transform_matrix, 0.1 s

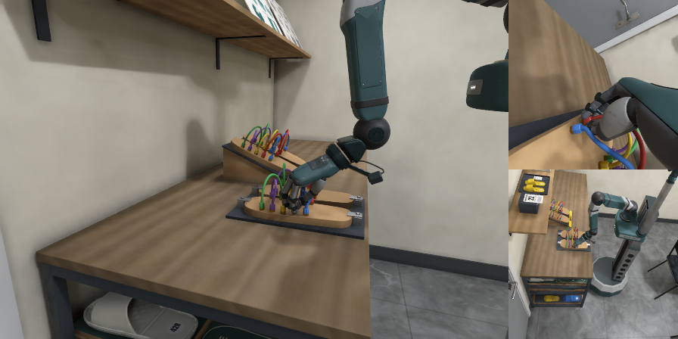R 465 188 48, 36 -14 -92, 68 72 16, 0, tips 11 41 123, 25 52 124, 8 58 125. Base. Camera 219 822 307, 48 -84 -25, -87 -50 1
matrix: -0.643 0.677 0.358 0.465 0.682 0.719 -0.135 0.188 -0.349 0.158 -0.924 0.048; gripper: 0.000; thumb: 0.011 0.041 0.123; index: 0.025 0.052 0.124; middle: 0.008 0.058 0.125
base: 0.000 0.000 0.000

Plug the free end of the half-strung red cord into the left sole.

matrix: -0.640 0.684 0.350 0.463 0.687 0.713 -0.139 0.185 -0.344 0.151 -0.927 0.036; thumb: 0.019 0.064 0.113; index: 0.021 0.041 0.120; middle: 0.006 0.044 0.118
